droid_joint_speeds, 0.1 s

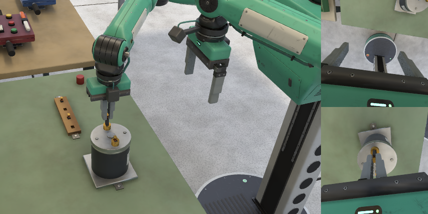R joints 100 7 -106 61 -76 82 -39, 715 -3 182, 1 -1 -100, -100 -3 -1, 7. L joints 125 41 -103 97 -63 97 -125, 560 205 400, 0 0 -100, 0 -100 0, 110. Torso joints 667. Camera 1003 870 914, -37 -71 -60, -91 39 10

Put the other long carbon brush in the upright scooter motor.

[-0.03, 0.00, -0.01, 0.00, -0.02, -0.03, 0.00, 1.00, 0.00, 0.00, 0.00, 0.00, 0.00, 0.00, 0.00, 0.00, 0.000]
